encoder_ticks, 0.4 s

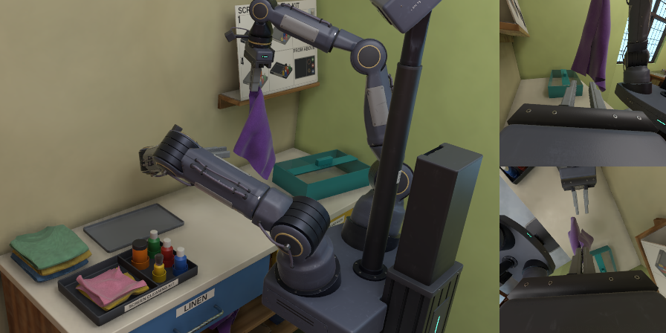R joints -39 30 -7 53 -16 104 -34, 471 -59 417, 7 0 -100, 88 -47 6, 2. L joints 13 66 25 62 42 93 -116, 520 -1 207, -45 -89 4, -89 45 0, 24. Torso joints 503. Base. Camera -549 1070 854, 61 -68 -41, -72 -69 7
1609,2390,1965,2646,1866,3236,1665,2,2193,2802,2331,2749,2522,3107,724,24,503,0,0,2048

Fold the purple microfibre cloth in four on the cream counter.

1610,2390,1965,2646,1866,3236,1664,0,2170,2801,2341,2782,2526,3070,717,24,503,0,0,2048
